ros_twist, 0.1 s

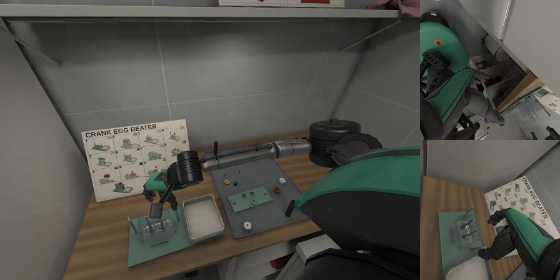R 411 -99 1040, 7 -4 -100, 86 52 4, 69, tips 15 4 124, 24 86 125, 6 90 125, -10 40 66, -22 39 60. L 275 231 834, 37 -91 18, -12 15 98, 96, tips 15 12 123, 21 -106 124, 4 -106 125, -13 -107 122, -28 -104 102. Base. Head -34 36. Camera 75 -48 1501, 67 -45 -59, -56 -83 0

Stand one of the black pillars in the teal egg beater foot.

right_twist: {linear: {x: -0.046, y: -0.080, z: 0.011}, angular: {x: 0.17, y: 0.19, z: 0.44}}
right_gripper: {position: 0.047}
right_thumb: {thumb_x: 0.002, thumb_y: 0.047, thumb_z: -0.001}
right_index: {index_x: 0.000, index_y: -0.036, index_z: 0.000}
right_middle: {middle_x: 0.000, middle_y: -0.045, middle_z: -0.002}
right_ring: {ring_x: 0.000, ring_y: 0.000, ring_z: 0.000}
right_little: {little_x: 0.000, little_y: 0.000, little_z: 0.000}
left_twist: {linear: {x: 0.000, y: 0.000, z: 0.000}, angular: {x: 0.00, y: 0.00, z: 0.00}}
left_gripper: {position: 0.096}
left_thumb: {thumb_x: 0.000, thumb_y: 0.000, thumb_z: 0.000}
left_index: {index_x: 0.000, index_y: 0.000, index_z: 0.000}
left_middle: {middle_x: 0.000, middle_y: 0.000, middle_z: 0.000}
left_ring: {ring_x: 0.000, ring_y: 0.000, ring_z: 0.000}
left_little: {little_x: 0.000, little_y: 0.000, little_z: 0.000}
cmd_vel: {linear: {x: 0.000, y: 0.000}, angular: {z: 0.00}}
head: {pan: 0.00, tilt: 0.00}
